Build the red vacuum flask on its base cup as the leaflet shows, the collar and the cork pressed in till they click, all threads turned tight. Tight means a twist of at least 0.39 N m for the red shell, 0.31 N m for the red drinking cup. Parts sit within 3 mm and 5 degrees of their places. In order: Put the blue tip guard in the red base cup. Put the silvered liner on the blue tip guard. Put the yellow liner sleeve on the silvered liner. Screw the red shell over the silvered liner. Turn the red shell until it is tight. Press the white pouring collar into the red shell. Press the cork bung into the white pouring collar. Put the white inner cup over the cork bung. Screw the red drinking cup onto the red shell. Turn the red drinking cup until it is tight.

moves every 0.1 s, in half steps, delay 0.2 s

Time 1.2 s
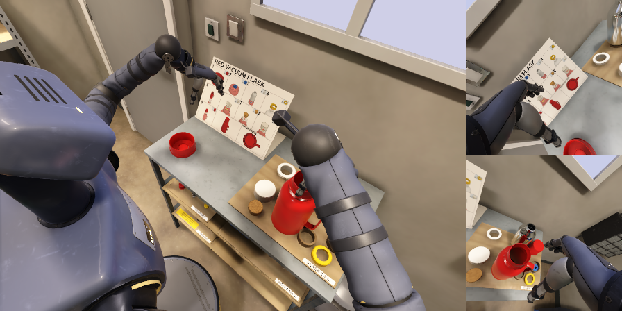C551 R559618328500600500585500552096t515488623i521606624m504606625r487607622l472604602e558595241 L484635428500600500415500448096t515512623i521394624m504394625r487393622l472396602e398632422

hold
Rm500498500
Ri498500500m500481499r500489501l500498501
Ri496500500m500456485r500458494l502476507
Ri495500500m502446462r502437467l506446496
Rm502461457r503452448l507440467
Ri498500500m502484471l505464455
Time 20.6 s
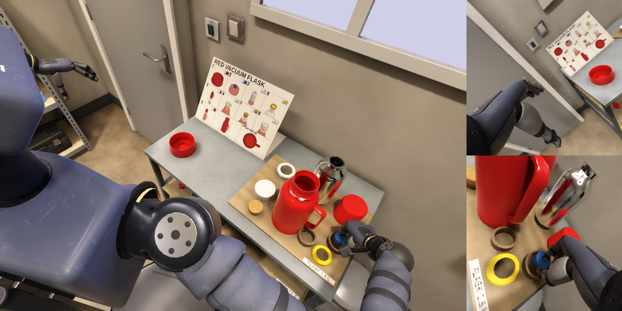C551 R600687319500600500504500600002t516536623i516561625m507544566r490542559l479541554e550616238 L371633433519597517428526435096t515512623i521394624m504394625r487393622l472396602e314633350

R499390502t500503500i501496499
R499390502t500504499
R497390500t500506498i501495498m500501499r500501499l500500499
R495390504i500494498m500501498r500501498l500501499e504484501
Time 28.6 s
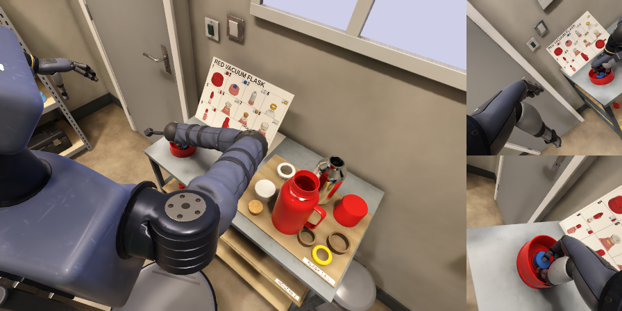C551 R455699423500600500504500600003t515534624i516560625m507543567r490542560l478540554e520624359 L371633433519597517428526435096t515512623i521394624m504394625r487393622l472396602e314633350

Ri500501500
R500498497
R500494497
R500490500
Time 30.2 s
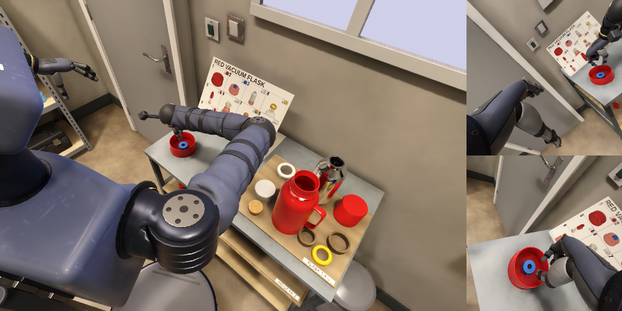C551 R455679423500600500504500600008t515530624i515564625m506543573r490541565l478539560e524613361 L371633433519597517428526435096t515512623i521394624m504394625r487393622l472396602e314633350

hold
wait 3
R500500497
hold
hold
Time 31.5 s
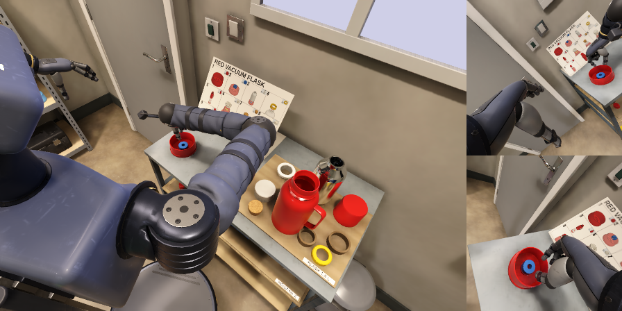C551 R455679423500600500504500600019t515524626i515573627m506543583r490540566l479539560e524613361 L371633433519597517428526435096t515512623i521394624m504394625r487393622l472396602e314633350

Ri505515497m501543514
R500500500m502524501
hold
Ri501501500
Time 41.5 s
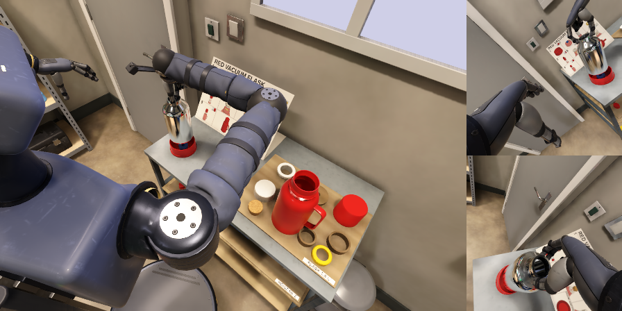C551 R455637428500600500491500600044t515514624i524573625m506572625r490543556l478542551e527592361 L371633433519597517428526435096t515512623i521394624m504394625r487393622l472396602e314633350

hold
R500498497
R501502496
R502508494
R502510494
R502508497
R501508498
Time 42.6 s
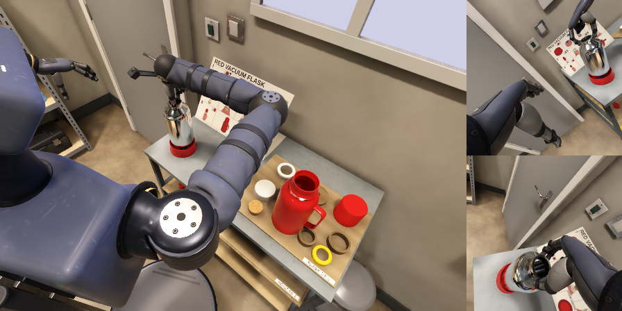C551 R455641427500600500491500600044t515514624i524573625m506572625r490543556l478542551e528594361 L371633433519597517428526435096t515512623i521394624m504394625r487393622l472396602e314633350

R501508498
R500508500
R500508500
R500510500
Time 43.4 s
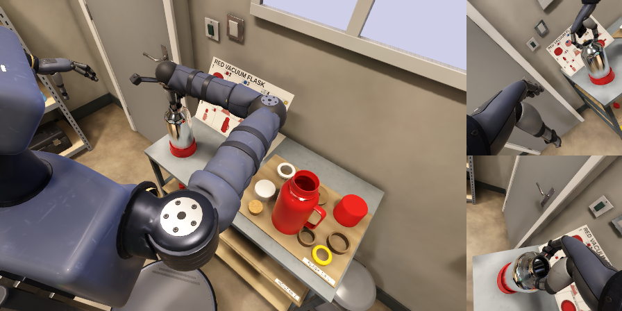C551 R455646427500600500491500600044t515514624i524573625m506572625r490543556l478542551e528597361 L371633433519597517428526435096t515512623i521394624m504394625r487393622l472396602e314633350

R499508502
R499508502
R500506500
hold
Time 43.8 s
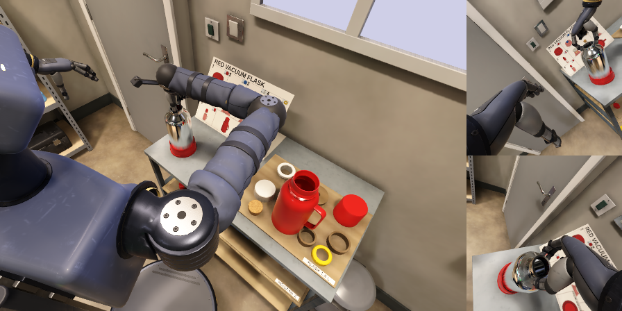C551 R455648428500600500491500600044t515514624i524573625m506572625r490543556l478542551e527597361 L371633433519597517428526435096t515512623i521394624m504394625r487393622l472396602e314633350

hold
Rt502524496i499487497m500488496
R502496501t501509499i499495499m500495499
Rt500499500i500501500m500501500
Rt500498500i500502500m500502500
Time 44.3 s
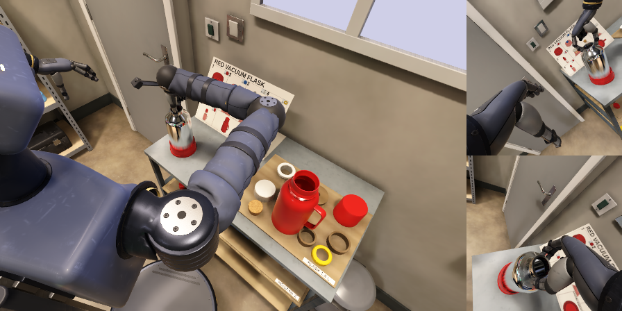C551 R455649428500600500491500600044t515513624i524573625m506572625r490543556l478542551e527598361 L371633433519597517428526435096t515512623i521394624m504394625r487393622l472396602e314633350

Rt500498500i500503500m500503500
R500494497t500497500i500504500m500504500
R498476499t500492500i500511500m500513500r500499502l500500502
R501452498t500486500i500519500m500520500r500498506l501498505
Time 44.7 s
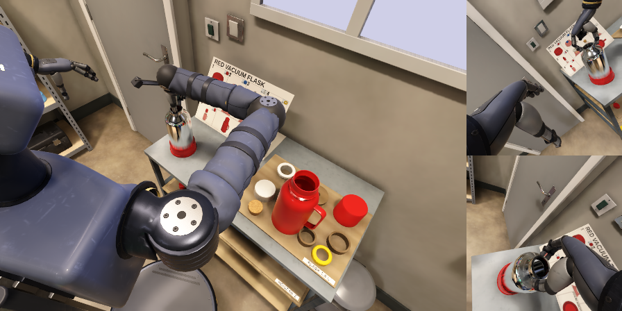C551 R455648428500600500491500600052t515509624i524577625m506576626r490543556l478542551e527597361 L371633433519597517428526435096t515512623i521394624m504394625r487393622l472396602e314633350

R513430490501498498500t500490500r500499504l501497504
R528422473501494498500l501498504
R550444453501486498500r500498503l500500503e561468458
R569474434502478497500r500498504l500500503
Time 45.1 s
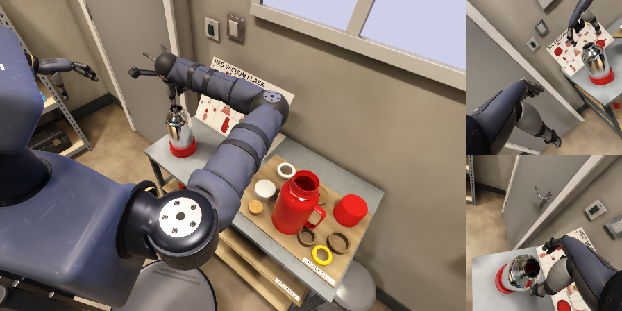C551 R458635426500600501489499599083t515497624i524595625m506595626r490541561l479539556e531591359 L371633433519597517428526435096t515512623i521394624m504394625r487393622l472396602e314633350

R581492426502476497500t500501500
R581496426502476497500r500500502
R579498424501476496500l500500501
R578498426501476496500r500501501
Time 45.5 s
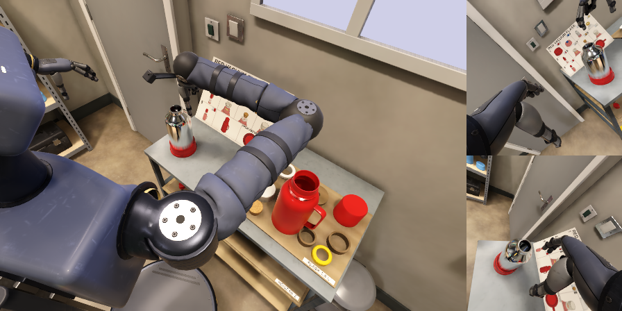C551 R474631411502600504473497596083t515498625i524595625m506596626r490539565l478539559e549590344 L371633433519597517428526435096t515512623i521394624m504394625r487393622l472396602e314633350

R578498426502476497500r500501501e566504395
R579498424502476497500e561504386
R579496424501476496500e550502383
R579498424501476496500
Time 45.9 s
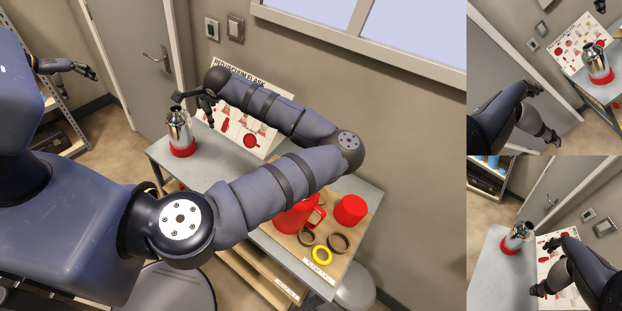C551 R491630395504600507456496590083t515498625i524595625m506596626r490540566l478539560e564592322 L371633433519597517428526435096t515512623i521394624m504394625r487393622l472396602e314633350

R578496426502476497500
R580496427501478498500
R580496427500478497500
R574498431501478496500
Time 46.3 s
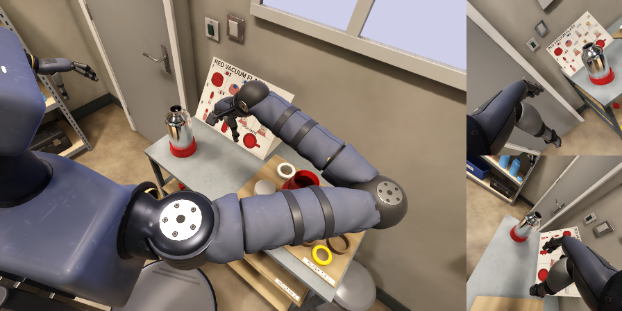C551 R508630379505599510441495581083t515498625i524595625m506596626r490540566l478539560e571594295 L371633433519597517428526435096t515512623i521394624m504394625r487393622l472396602e314633350

R545498456501486498500
R516500485500494500500
hold
hold
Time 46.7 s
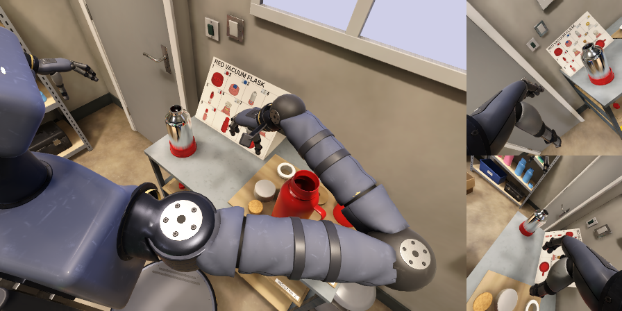C551 R518629369506599512433495574083t515498625i524595625m506596626r490540566l478539560e570595279 L371632432519597517428526435096t515512623i521394624m504394625r487393622l472396602e314633350

hold
hold
R534498468501490498500
R567496438502480497500
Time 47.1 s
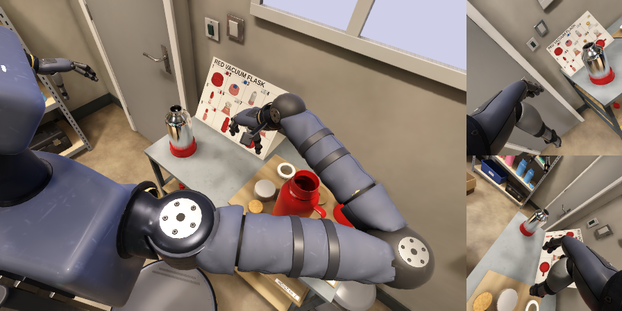C551 R518629370506599511433495574083t515498625i524595625m506596626r490540566l478539560e570595279 L371633433519597517428526435096t515512623i521394624m504394625r487393622l472396602e314633350

R580496423502478497500
R580496423502478497500
R579496424502476497500e472510421
R580498427502476497500e469514434
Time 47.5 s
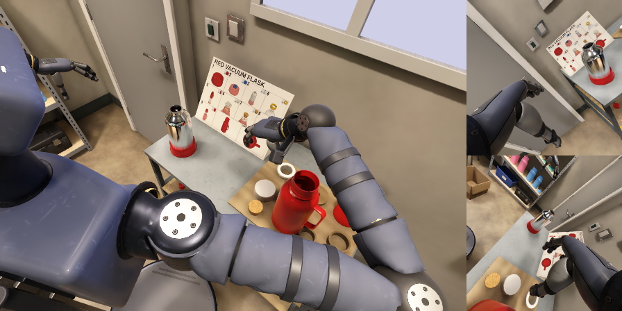C551 R531629358506599514424496564083t515498625i524596625m506596626r490540566l478539560e567595265 L371632433519597517428526435096t515512623i521394624m504394625r487393622l472396602e314633350

R580498427502476497500e472512447
R581498426501476496500e475510454
R580502423501474496500e479510464
R579510424502474497500e484508475
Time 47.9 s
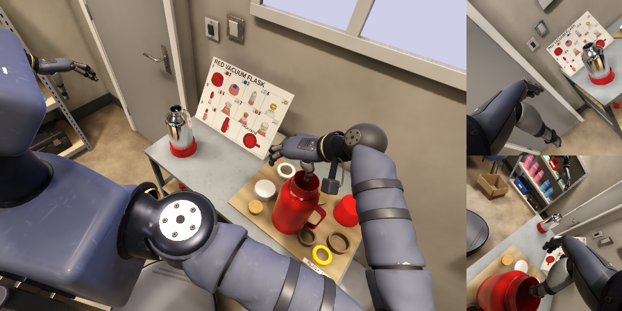C551 R548628342506598518413496550083t515498625i524596625m506596626r490540566l478539560e561598250 L371633433519597517428526435096t515512623i521394624m504394625r487393622l472396602e314633350

R580520427501472496500e485508476
R577532430502470494500
R572546434502470494500
R566562439501474496500
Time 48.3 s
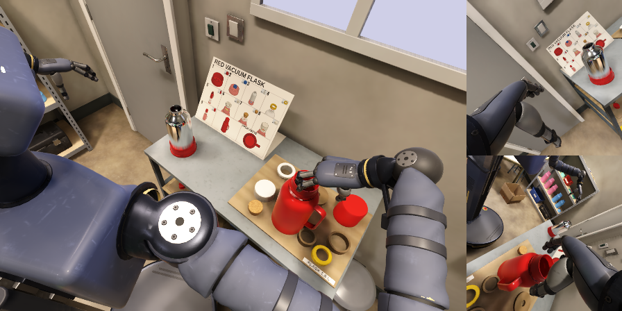C551 R567632325505597523404498529083t515498625i524596625m506596626r490540566l478539560e556600242 L371633433519597517428526435096t515512623i521394624m504394625r487393622l472396602e314633350

R557576448500484497500
R545588456
R534596468e498510499
R524602478
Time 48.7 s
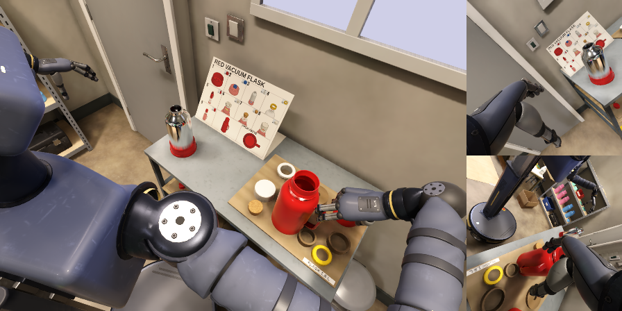C551 R579647314503597524401499516083t515498625i524596625m506596626r490540566l478539560e555600241 L371632433519597517428526435096t515512623i521394624m504394625r487393622l472396602e314633350

R514604488
R508606493
R502600497
R501592498
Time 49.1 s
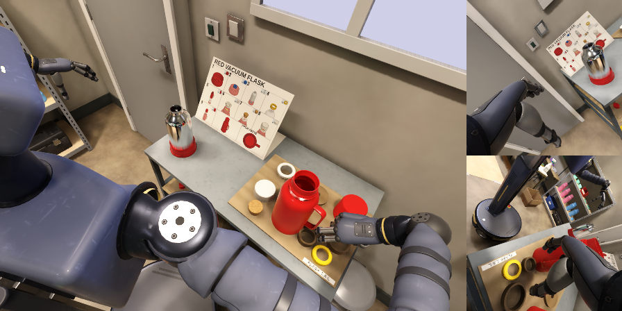C551 R583670310503597524401499516083t515498625i524596625m506596626r490540566l478539560e557602243 L371633433519597517428526435096t515512623i521394624m504394625r487393622l472396602e314633350

R500580500
R500566500
R500550500e506510515
R500536500
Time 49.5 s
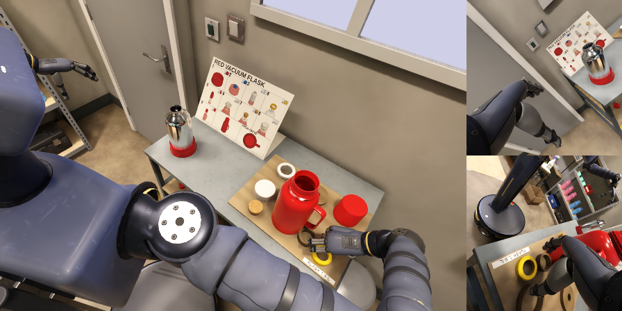C551 R583686310504597524401500517083t515498625i524596625m506596626r490540566l478539560e560603247 L371633433519597517428526435096t515512623i521394624m504394625r487393622l472396602e314633350

R498518499
hold
hold
hold
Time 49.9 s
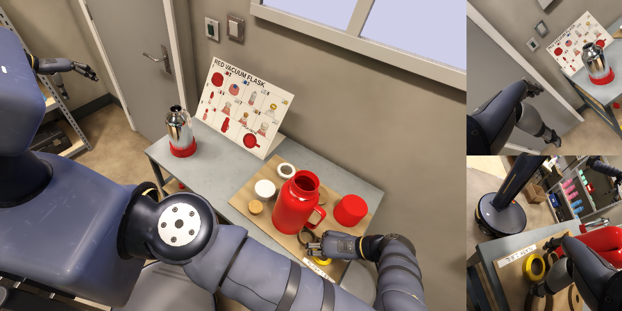C551 R583693310504597524401500517083t515498625i524596625m506596626r490540566l478539560e561604250 L371633433519597517428526435096t515512623i521394624m504394625r487393622l472396602e314633350

hold
hold
R499500502
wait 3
R500514503t500504500i500495500m500496500
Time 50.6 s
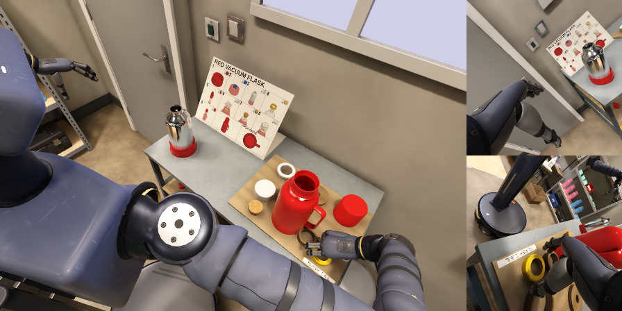C551 R583693310504597524401500517083t515498625i524596625m506596626r490540566l478539560e561604250 L371633433519597517428526435096t515512623i521394624m504394625r487393622l472396602e314633350

R499526504
R499528504t500504500i500495500m500496500
R499522502t500504500i500495500m500495500
R500512500t500504500i500495500m500495500
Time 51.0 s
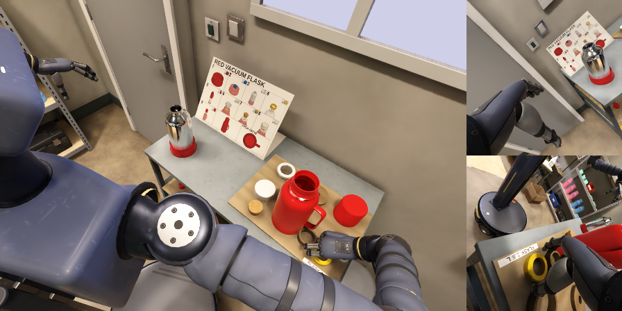C551 R583697311504597524401500517074t515502625i524590625m506592626r490540566l478539560e563604253 L371633433519597517428526435096t515512623i521394624m504394625r487393622l472396602e314633350

R500504500t500504500i500495500m500495500
Rt500504500i500495500m500495500
Rt500504500i500495500m500495500
Rt500504500i500495500m500495500
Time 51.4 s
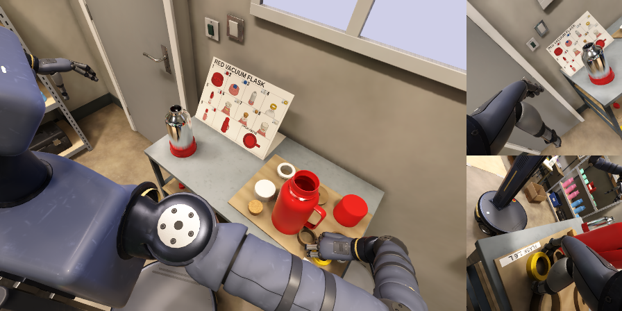C551 R583698311504597524401500517063t515507625i523584625m506585626r490540566l478539560e563604254 L371633433519597517428526435096t515512623i521394624m504394625r487393622l472396602e314633350

Rt500499500i501500500m500495500
Rm500495500
Rt500501500i500499500m500499500
Rt501510500i499496500m500498499r500500499l501500499
Rt501517499i499493499m500495498r500500497l501500497
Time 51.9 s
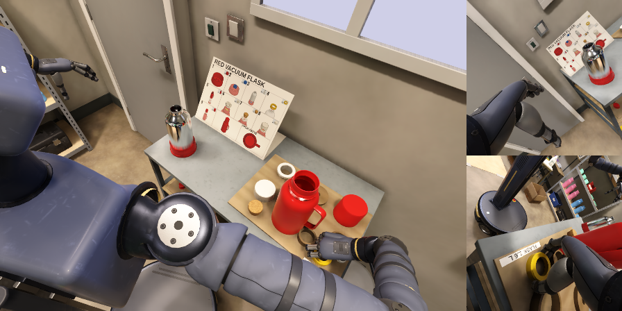C551 R583698311504597524401500517060t515507625i524582625m506580626r490540566l478539560e563604254 L371633433519597517428526435096t515512623i521394624m504394625r487393622l472396602e314633350

Rt501519498i499491499m500492498
Rr500500497l501500497
R498496499t501518498i499489499m500490498r500500497
R500476500r500500497l500500498
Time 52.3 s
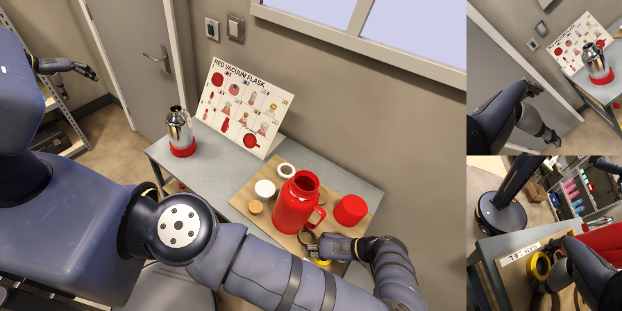C551 R583699311504597524401500517056t515510624i524581625m506580625r490540563l479539557e563604254 L371633433519597517428526435096t515512623i521394624m504394625r487393622l472396602e314633350

R500450500r500500497l500500498
R500422500
R498402499i499490499m500491498r500501497l500501498
R500392500
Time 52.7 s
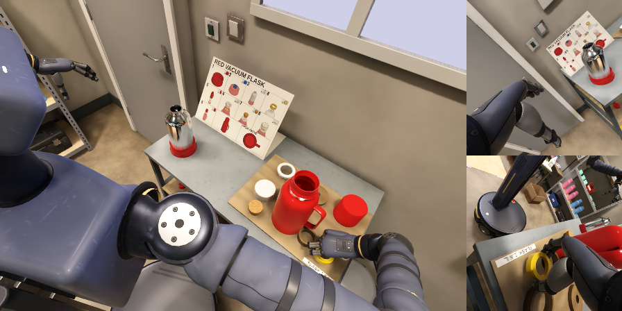C551 R583691311504597524401500517056t515509624i524581625m506579625r490540560l479540554e562604251 L371633433519597517428526435096t515512623i521394624m504394625r487393622l472396602e314633350

R500390500
R499392502r499501499l500501499
R498392503e489498484
R494392508
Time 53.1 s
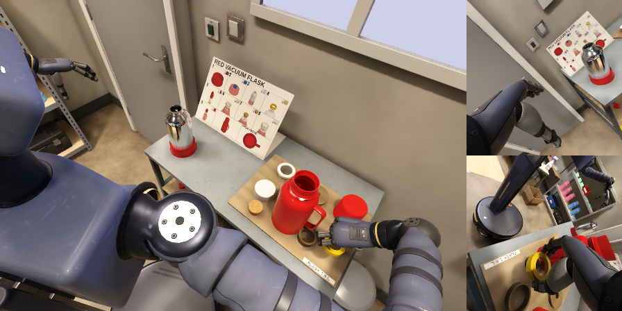C551 R583668311504597524401500517056t515509624i524581625m506579625r490541557l479541552e557602243 L371633433519597517428526435096t515512623i521394624m504394625r487393622l472396602e314633350

R489392512t500519498r500501499l500501499
R480396520
R471398528
R458406539
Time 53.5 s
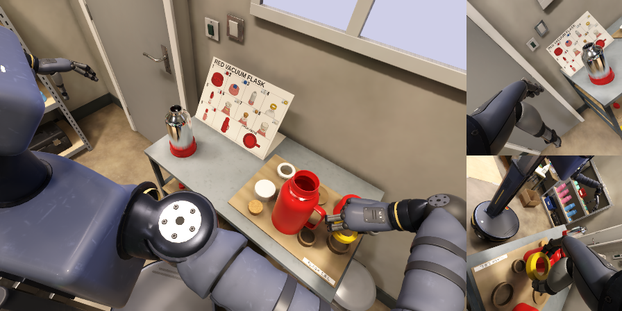C551 R581645312505597524401500517055t515509624i524581625m506579625r490542556l478542551e555601240 L371633433519597517428526435096t515512623i521394624m504394625r487393622l472396602e314633350

R448418549500504500500
R437434558502510501500
R429448564502516501500e513502520
R423464570500518503500e515502524
